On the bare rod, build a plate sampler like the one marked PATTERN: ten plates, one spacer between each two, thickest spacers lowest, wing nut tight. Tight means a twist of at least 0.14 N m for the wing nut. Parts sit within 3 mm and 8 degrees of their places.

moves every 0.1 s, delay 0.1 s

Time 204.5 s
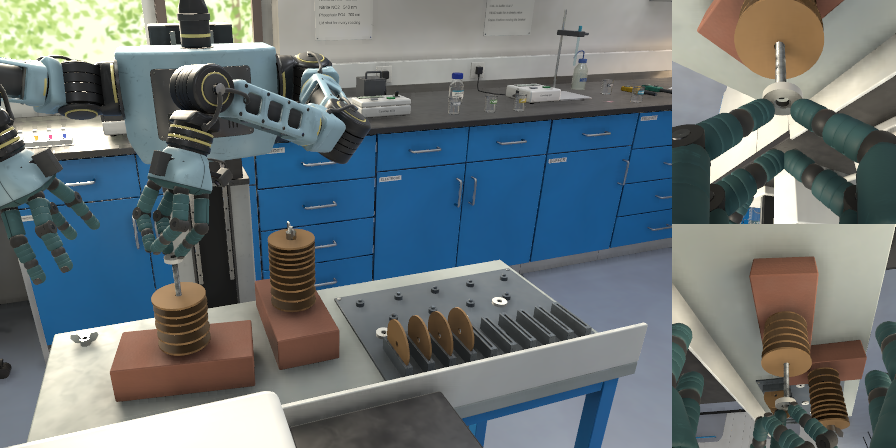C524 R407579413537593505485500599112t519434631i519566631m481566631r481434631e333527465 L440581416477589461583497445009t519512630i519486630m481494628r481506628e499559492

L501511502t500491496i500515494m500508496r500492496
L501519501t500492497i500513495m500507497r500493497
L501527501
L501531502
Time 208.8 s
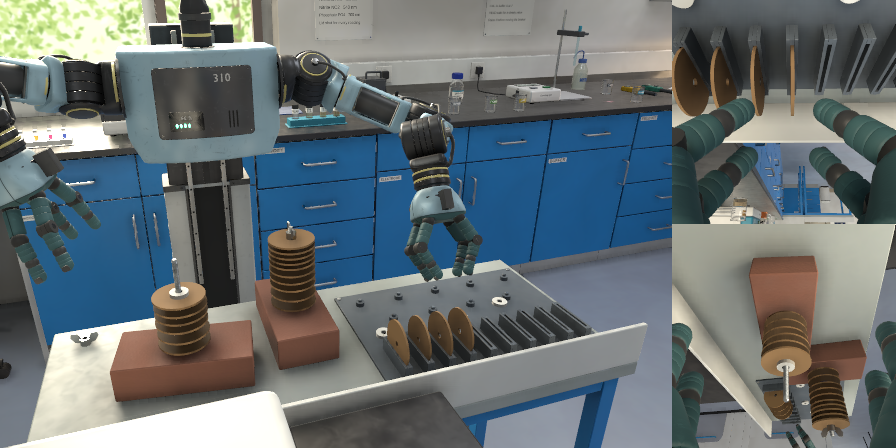C524 R408579413537593505485500599112t519434631i519566631m481566631r481434631e333527465 L544606442515585450595500530036t519526631i519474631m481474631r481526631e546569544

L503518495
hold
hold
hold
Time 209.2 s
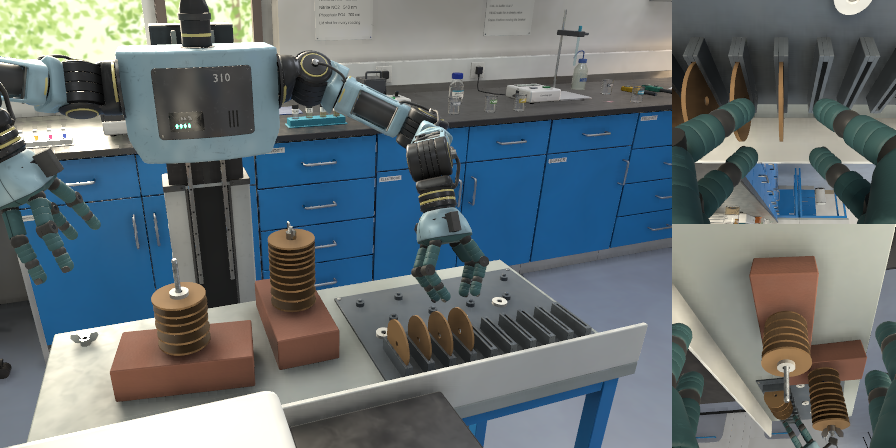C524 R408579413537593505485500599112t519434631i519566631m481566631r481434631e333527465 L546612440516585450595500531036t519526631i519474631m481474631r481526631e544572544

hold
L499499501500499500500
L499500501t500496500i500504500m500505500r500496500
L499501500r500495500
L499503499t500496500i500504500m500505500
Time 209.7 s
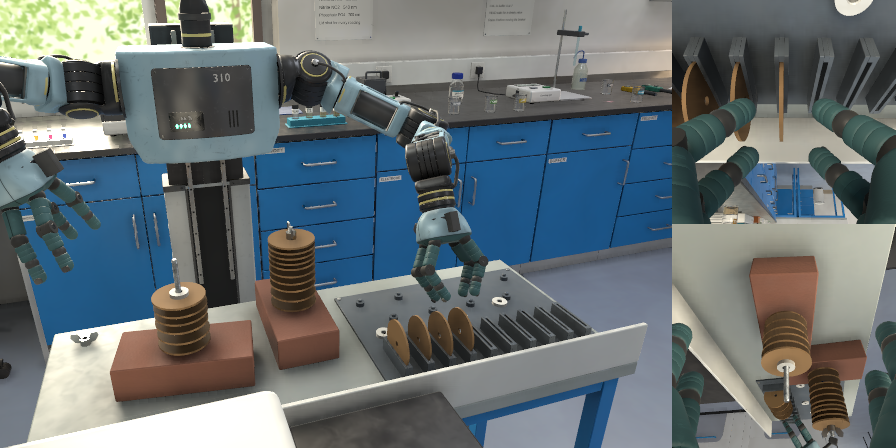C524 R408579413537593505485500599112t519434631i519566631m481566631r481434631e333527465 L546612440517585450595500532033t519524631i519475631m481476631r481524631e544572544

L500506497t500496500i500504500m500505500r500495500
L500509495t500496500i500504500m500505500r500495500
L501511494t500496500i500504500m500505500
L501512493t500496500i500504500m500505500r500495500
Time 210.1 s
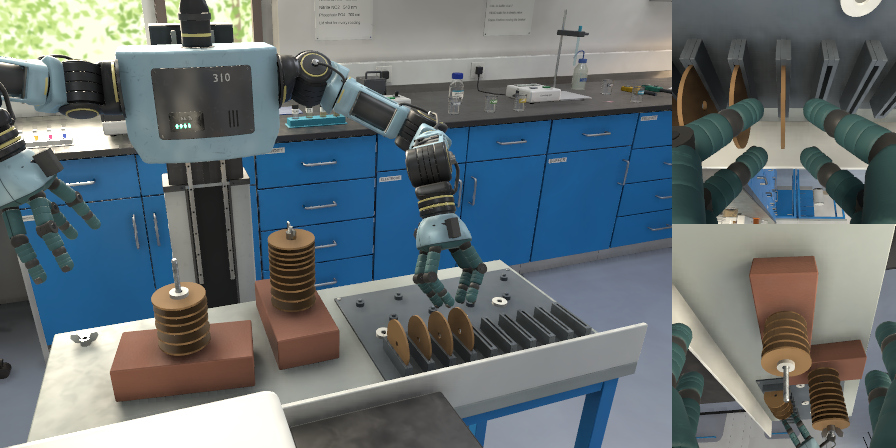C524 R408579413537593505485500599112t519434631i519566631m481566631r481434631e333527465 L546615438517585450595500532023t519519631i519480631m481482631r481519631e544573543

L502511494t500496500i500504500m500505500r500495500
L501510495t500496500i500504500m500505500
L501507497t500496500i500504500m500505500r500495500
L500504498t500496500i500504500m500505500r500495500
